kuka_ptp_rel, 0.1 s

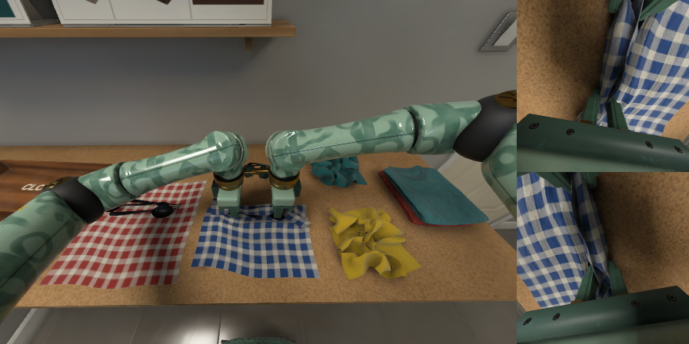R joints 110 21 -110 104 120 -84 16, 458 -54 841, -4 2 -100, 100 -1 -4, 20. L joints 80 23 -74 105 118 -127 32, 460 67 837, -3 0 -100, -100 1 3, 15. Torso joints 230. Base. Head 0 46. Camera 194 0 1265, 70 0 -72, 0 -100 0

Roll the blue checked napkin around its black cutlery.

R: PTP_REL {A1 0.03, A2 -0.11, A3 -0.03, A4 -0.12, A5 0.26, A6 -0.14, A7 -0.04}
R: GRIP(18.0)
L: PTP_REL {A1 -0.05, A2 -0.05, A3 0.02, A4 -0.12, A5 -0.04, A6 -0.03, A7 -0.17}
L: GRIP(11.9)
